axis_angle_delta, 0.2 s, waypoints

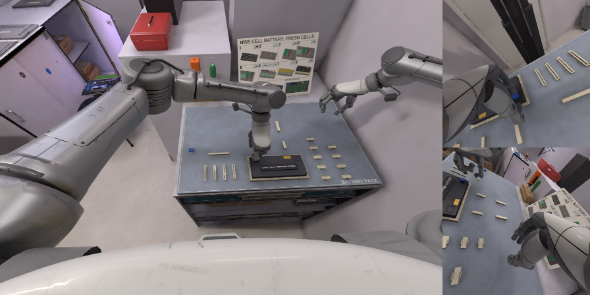R 627 -494 146, 0 0 -100, 49 87 0, 35, tips 14 25 134, 26 76 136, 7 76 135, -11 43 71. L 483 -148 78, 12 5 -99, 99 12 12, 14, tips 16 -30 122, 18 -72 124, 7 -47 80, -11 -44 71. Base. Camera 127 -9 660, 55 -2 -84, -4 -100 0

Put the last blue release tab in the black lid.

right position: 0.0 0.2 0.1; rotation: -0.18 -0.22 0.96 0.5; gripper: 3.5; thumb: 0.0 -0.1 0.0; index: 0.0 0.0 0.0; middle: 0.0 0.0 0.0; ring: 0.0 0.0 0.1
left position: 2.6 10.6 1.0; rotation: -0.05 0.05 1.00 33.8; gripper: 1.6; thumb: -0.1 0.1 0.0; index: -0.1 -0.1 0.0; middle: 0.0 0.0 -0.1; ring: 0.0 0.0 -0.1
base: 0.0 0.1 0.0
